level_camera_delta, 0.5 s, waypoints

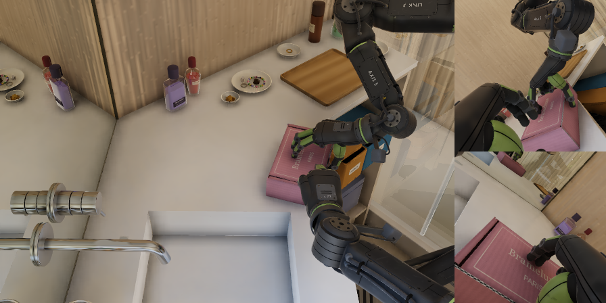R 207 805 834, -30 95 11, -90 -32 29, 78, tips 15 0 124, 23 93 125, 6 93 125, -10 40 66, -21 39 59. L 191 739 662, 0 83 56, -3 56 -83, 39, tips 15 -20 124, 24 -74 125, 6 -72 125, -10 -40 66, -21 -39 60. Base. Camera 1715, 0 68 73, 100 0 0

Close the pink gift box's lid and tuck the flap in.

R430503525500485500500t499502500i500500500m500501501r500500500l500500499 L501458443489496498511t500505500i500495500m500493500r500500500l501500500 B500500500
